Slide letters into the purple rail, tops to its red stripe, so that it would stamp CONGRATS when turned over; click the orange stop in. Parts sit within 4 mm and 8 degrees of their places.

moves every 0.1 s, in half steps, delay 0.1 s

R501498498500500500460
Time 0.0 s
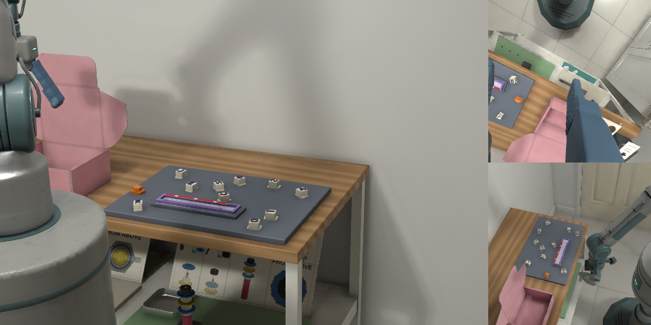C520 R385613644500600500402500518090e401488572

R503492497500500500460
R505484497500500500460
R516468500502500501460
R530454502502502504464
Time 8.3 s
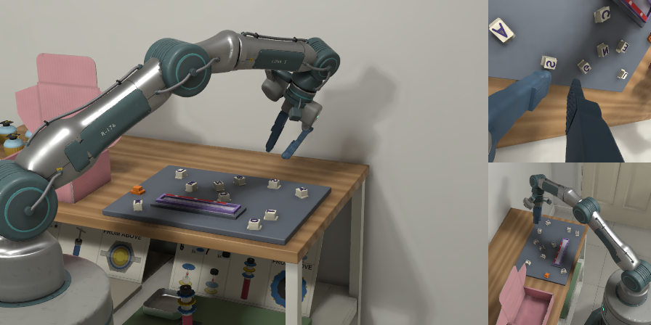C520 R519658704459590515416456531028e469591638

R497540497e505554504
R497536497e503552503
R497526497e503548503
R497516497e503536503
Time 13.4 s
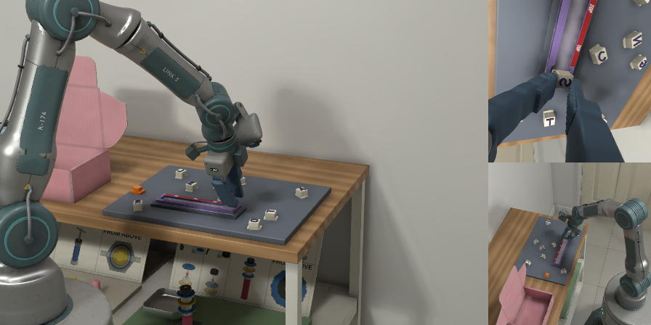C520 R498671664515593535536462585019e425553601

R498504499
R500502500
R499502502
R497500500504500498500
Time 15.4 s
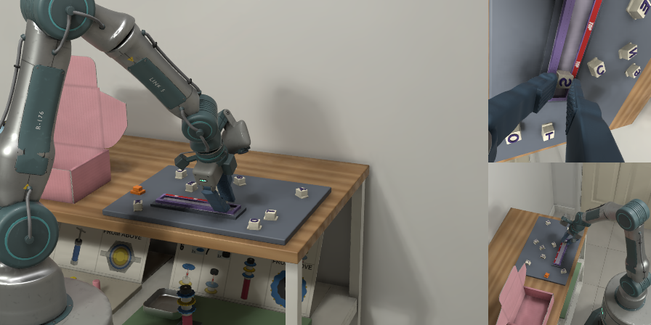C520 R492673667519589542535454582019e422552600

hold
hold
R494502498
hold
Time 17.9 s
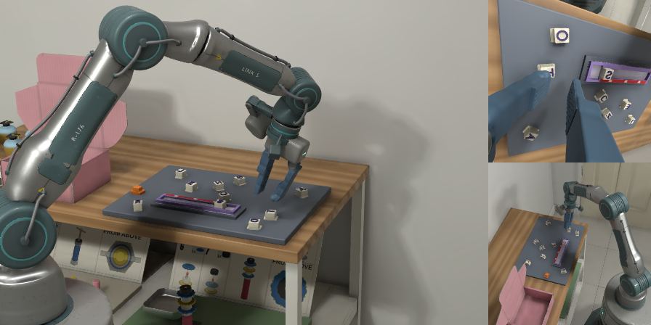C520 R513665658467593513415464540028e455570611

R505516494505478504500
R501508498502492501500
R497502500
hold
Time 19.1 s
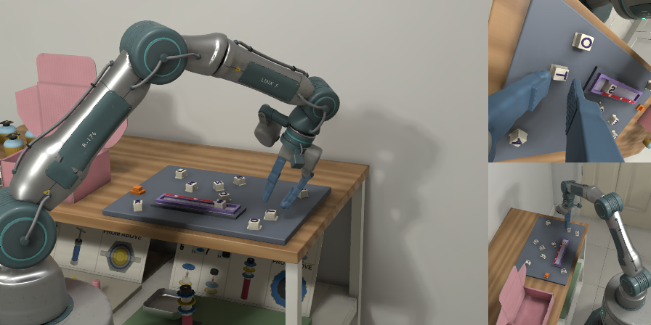C520 R515669657460591509411459520028e461576614

hold
R496502499
R494506500
R492512501500502497500
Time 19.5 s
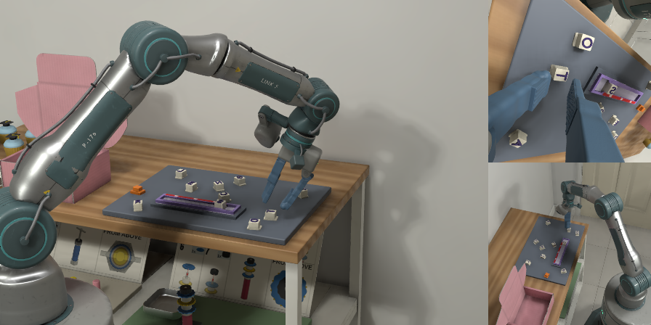C520 R515670657460591509411459520028e461576614

R490516499
R493516499
R498516499
R501510498
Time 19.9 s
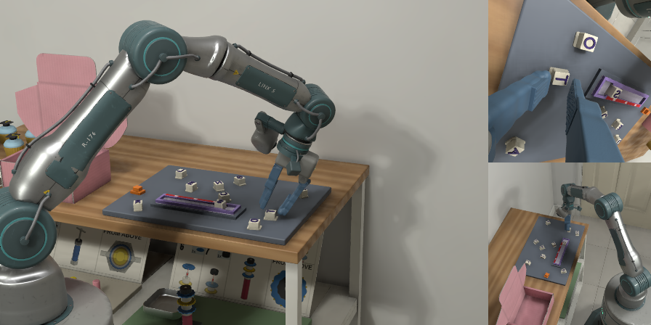C520 R514674657461592509411460521028e461576614

R501504496
hold
R498498499
hold
hold
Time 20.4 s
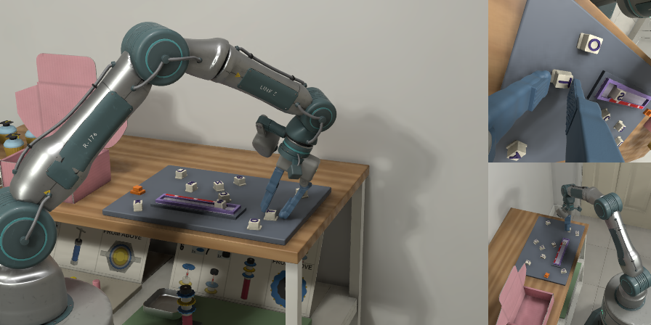C520 R515675657461592509411460521028e462577614

R498498499500500500489
hold
hold
hold
R497496497
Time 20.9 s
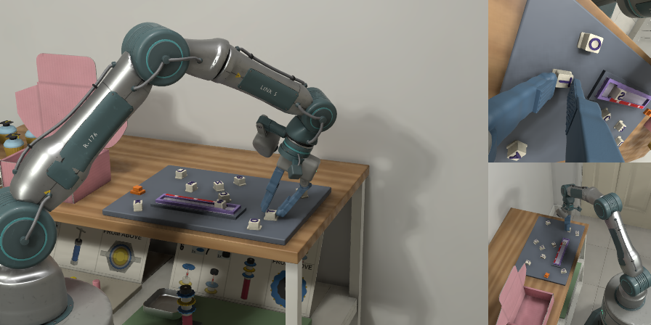C520 R515675657461592509411460521019e462577614

R497488497
R497476497
R497460500
R497450500498506499500
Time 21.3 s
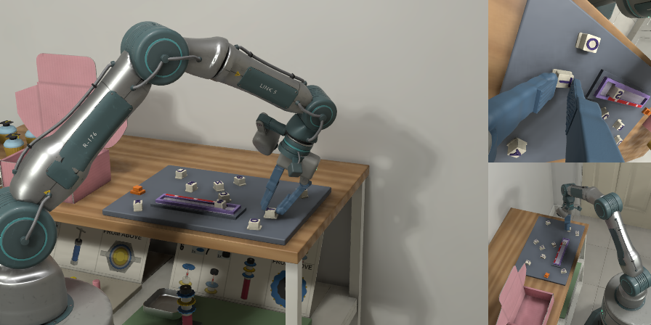C520 R515672657461592509411460521019e460576614

R492458501495520496500
R486476504494536492500
R476490509489560488500
R470496511486582485500
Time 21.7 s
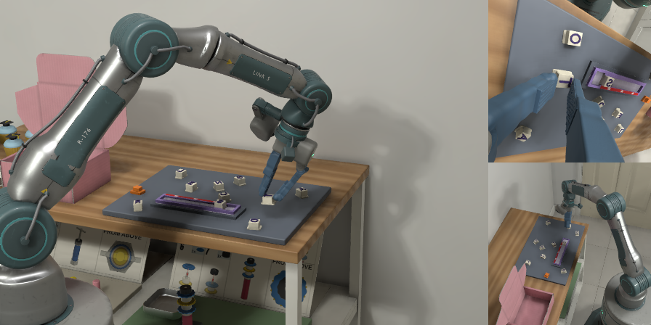C520 R513666658465593512414463535019e456571612

R465496512491594486500
R464496514495600488500
R464496514501602490500
R464496511507602492500
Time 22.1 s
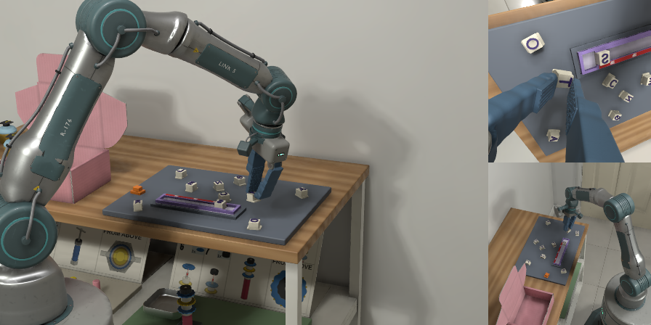C520 R506666661489597522460475588019e437559606

R465498512512598495500
R468500509515590498500
R475506507514568499500
R483508504510544501500
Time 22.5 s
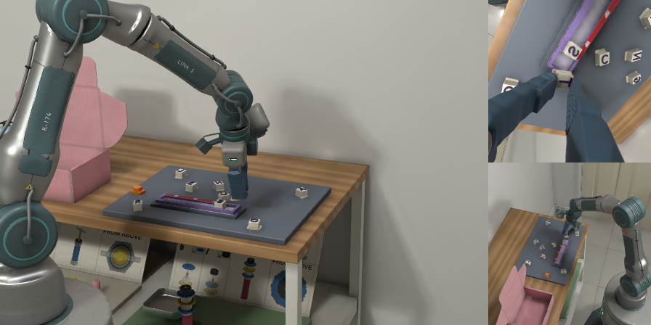C520 R500666664508595531517468593019e427554602

R490508502507522501500
R496504499503508500500
R497500497
R498498499500500500500
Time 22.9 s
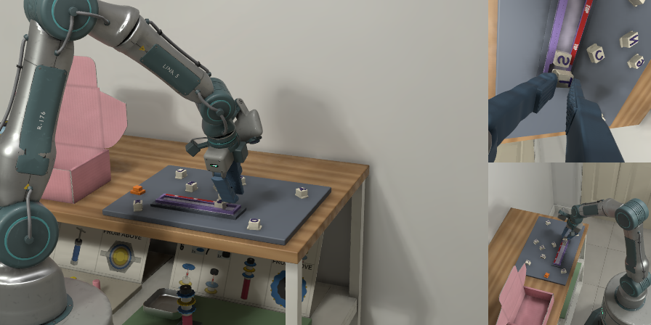C520 R498668664515593534537463585019e424553601

hold
hold
R498502499497500500500
R498508499496500502500
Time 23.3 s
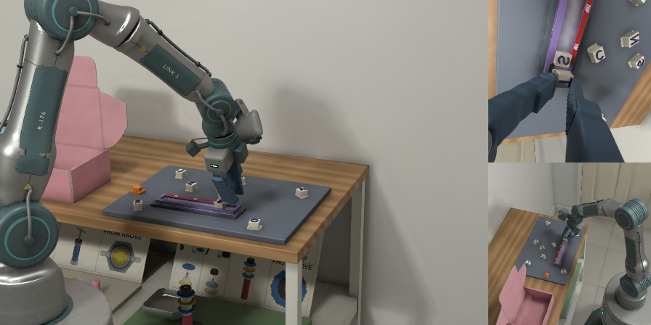C520 R498668665515593533537463585019e424553601

R498510499
R497510497
R497508497
R498506499
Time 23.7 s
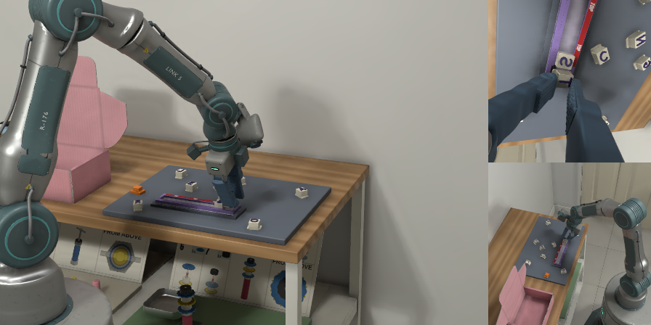C520 R498671664514594532537465586019e425554602

R500502500
R499500502
R497500500504500498500
R497500497510500495500
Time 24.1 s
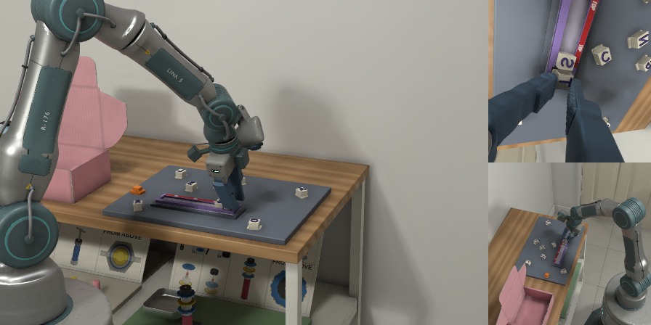C520 R498672665514593533537464586019e426554602

R497500497511500494500
R498502496510500495500
R498502496
R497502497
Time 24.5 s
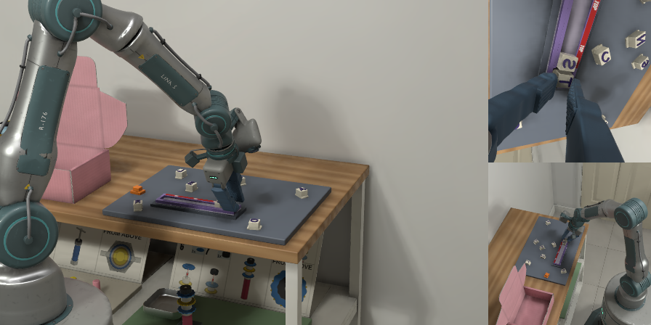C520 R498673664517591539536458583019e425553601

hold
hold
R496498499
R492498501
R485498505
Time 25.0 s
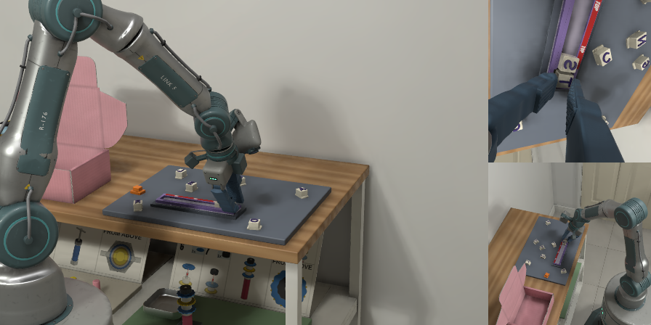C520 R498673664517591539536458583019e425553601

R478498507
R475498507501500498500
R475498507
R483498504
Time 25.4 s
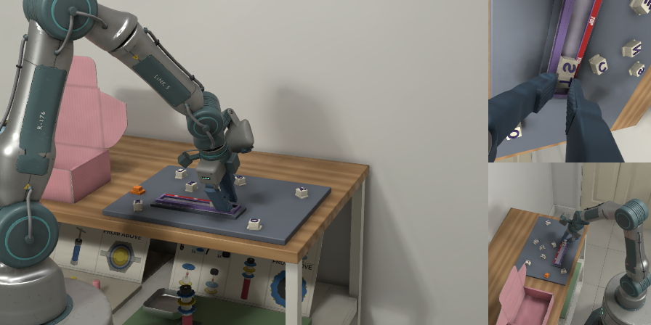C520 R493673666518590539536457583019e422553601

R493498502500500500505
hold
hold
hold
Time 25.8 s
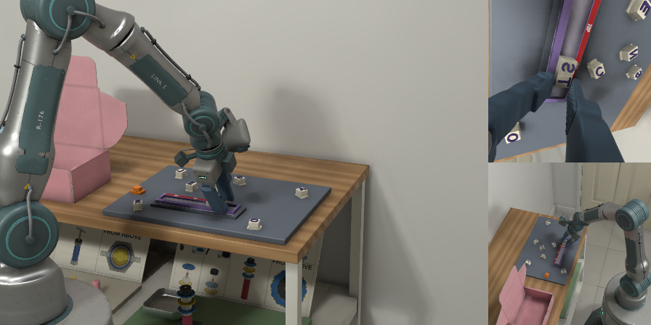C520 R492673667518590539536457583023e422552601

hold
R497496497
R497494497
hold
hold
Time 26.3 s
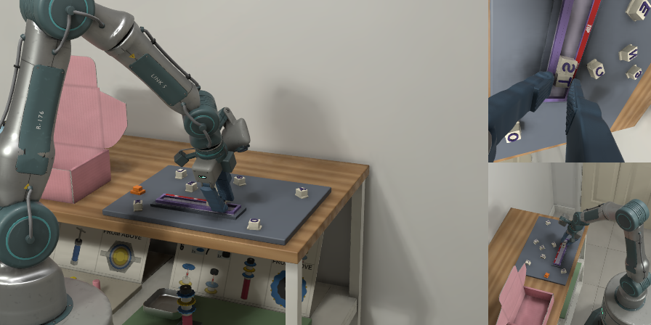C520 R492673667518590539536457583024e422552601

hold
R498490499
R498480499
R500468500500498500500
R507460504500494500504
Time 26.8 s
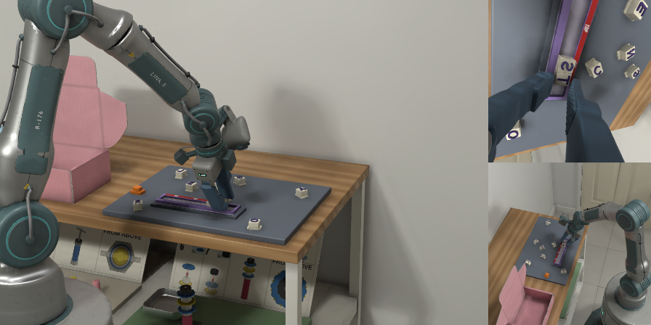C520 R492671667518590539536457583024e421552600

R528468514497482500500
R551484526494468500500
R576496540493452502500
R592498546496442502500
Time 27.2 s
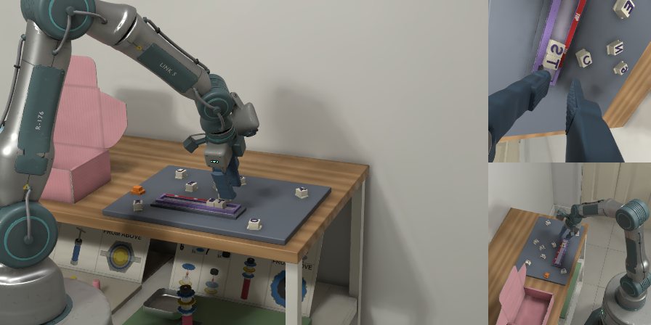C520 R498665670513591539525459588028e425553602

R601498549500438503500
R600498550503436503500
R598498549504436501500
R592502546507442501500
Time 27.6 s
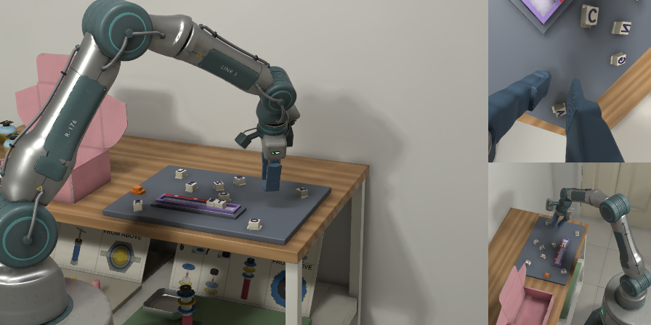C520 R522665682490592537479461590028e455572616

R572510536510454501500
R549514527508468499500
R524508513506482500500
R507504504
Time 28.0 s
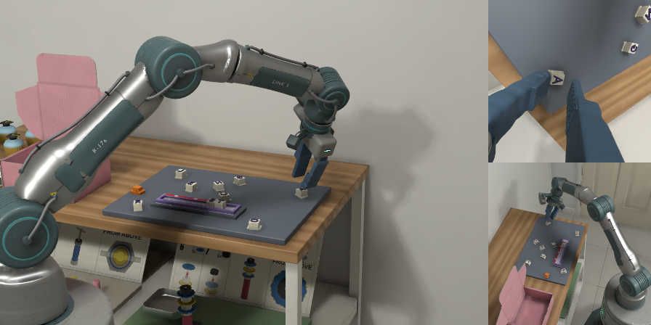C520 R536667688478591536454458578028e468586621

hold
hold
R498498499
hold
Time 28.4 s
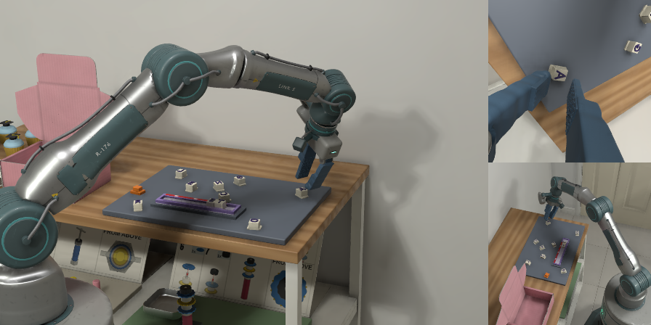C520 R537668689477590537452457576028e469589622

hold
R497502500
R495508503
R495514506500502500500
R495516506
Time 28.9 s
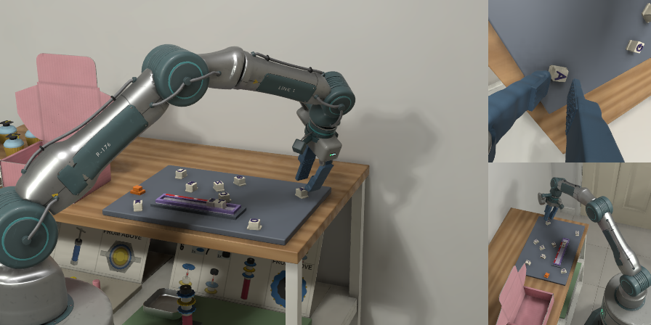C520 R537671690477590537453457577028e470589622

R496518502
R498516499
R498508496
R500502494
